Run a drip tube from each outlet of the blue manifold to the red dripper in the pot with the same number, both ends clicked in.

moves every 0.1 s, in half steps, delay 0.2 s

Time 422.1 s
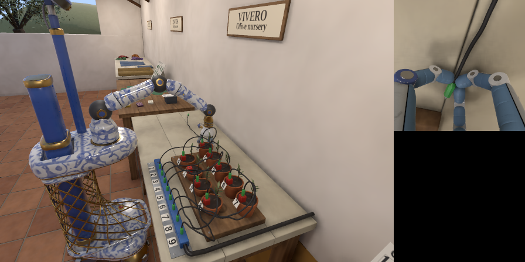C527 R520670533500600500599500513004t500484631i502501630m490506630e448570533

Rt500511494i486492488m511493492
hold
hold
R500490500i486491488
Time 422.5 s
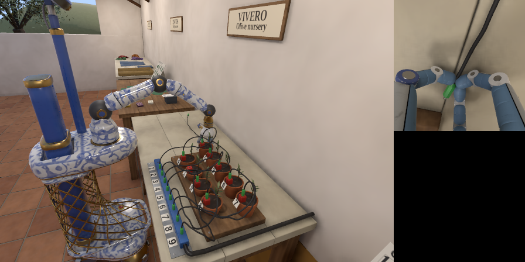C527 R520670533500600500599500513003t500485631i502502630m491506629e448570533

R500470500
R498444499t500509495i487492490m509494493
R491426496500502500500t500506497i491494494m505496497
R469428486500506500500t500505498i493495496m503497498
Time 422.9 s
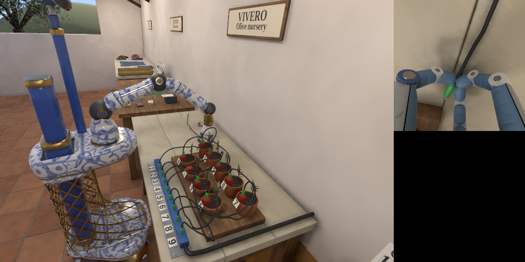C527 R520664533500600500599500513003t500485631i502502631m491506630e446566532

R445440477500510500500t500506497i492495494m505497497
R418458468500522500500m505496496
R400474459502532501500t500508496i490494492m507495495e434420498
R389482453517536500500t500509494i488493490m508494493e436418471
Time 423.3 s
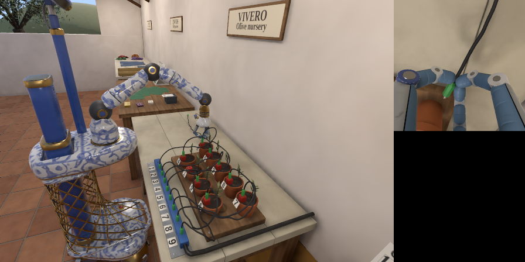C527 R508651528501600500600499504003t500485632i502502632m491506631e436549532

R388486451533540498500t500511493i487492488m510494492
R386486450547540495500t500512493i485491487m511493491
R389488449558540488500t500513492i484490485m513492490
R405490440560538482500
